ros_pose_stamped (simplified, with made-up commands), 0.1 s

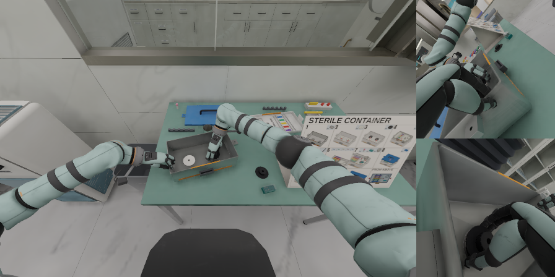R 488 -28 17, -1 -1 -100, -82 57 0, 48, tips 11 3 105, 18 63 105, 4 66 105. L 396 155 77, 8 -30 -95, -24 92 -31, 0, tips 12 -34 104, 17 -45 106, 2 -45 104. Base. Head 0 44. Camera 141 2 580, 62 0 -78, 0 -100 0
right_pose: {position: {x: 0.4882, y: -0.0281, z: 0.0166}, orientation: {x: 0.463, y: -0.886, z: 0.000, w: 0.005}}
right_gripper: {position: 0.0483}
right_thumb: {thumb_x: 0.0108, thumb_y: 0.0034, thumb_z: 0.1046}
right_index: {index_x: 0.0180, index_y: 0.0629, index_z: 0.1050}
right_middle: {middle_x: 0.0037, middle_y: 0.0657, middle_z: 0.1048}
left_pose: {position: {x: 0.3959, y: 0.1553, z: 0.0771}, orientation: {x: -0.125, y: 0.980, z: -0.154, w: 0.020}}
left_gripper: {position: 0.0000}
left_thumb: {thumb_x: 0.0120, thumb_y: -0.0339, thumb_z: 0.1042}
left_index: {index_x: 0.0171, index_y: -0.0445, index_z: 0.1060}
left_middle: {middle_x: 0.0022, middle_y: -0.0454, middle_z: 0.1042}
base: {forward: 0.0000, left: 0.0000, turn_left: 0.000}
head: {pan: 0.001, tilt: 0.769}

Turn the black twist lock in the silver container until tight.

right_pose: {position: {x: 0.4885, y: -0.0273, z: 0.0170}, orientation: {x: 0.356, y: -0.935, z: -0.002, w: 0.000}}
right_gripper: {position: 0.0337}
right_thumb: {thumb_x: 0.0171, thumb_y: 0.0443, thumb_z: 0.0956}
right_index: {index_x: 0.0167, index_y: 0.0386, index_z: 0.0971}
right_middle: {middle_x: 0.0040, middle_y: 0.0512, middle_z: 0.1008}
left_pose: {position: {x: 0.3953, y: 0.1548, z: 0.0745}, orientation: {x: -0.124, y: 0.980, z: -0.155, w: 0.020}}
left_thumb: {thumb_x: 0.0154, thumb_y: -0.0582, thumb_z: 0.0927}
left_index: {index_x: 0.0160, index_y: -0.0236, index_z: 0.0960}
left_middle: {middle_x: 0.0035, middle_y: -0.0383, middle_z: 0.1006}
